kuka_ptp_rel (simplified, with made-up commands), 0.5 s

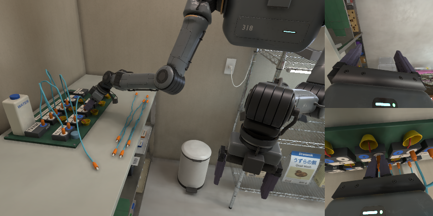R joints 31 6 115 86 -4 -53 -53, 138 -767 66, 24 -60 -76, 93 36 1, 12. L joints 32 -14 -32 74 20 -109 15, 535 -33 226, 0 0 -100, 0 100 0, 94. Torso joints 617. Base. Camera 905 -124 590, -84 -25 -48, -32 95 6

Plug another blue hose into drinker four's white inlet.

R: PTP_REL {A1 -0.16, A2 -0.15, A3 0.15, A4 -0.45, A5 0.05, A6 -0.10, A7 0.14}
R: GRIP(0.4)
L: PTP_REL {A1 0.01, A2 0.08, A3 0.01, A4 0.10, A5 -0.02, A6 -0.09, A7 -0.02}
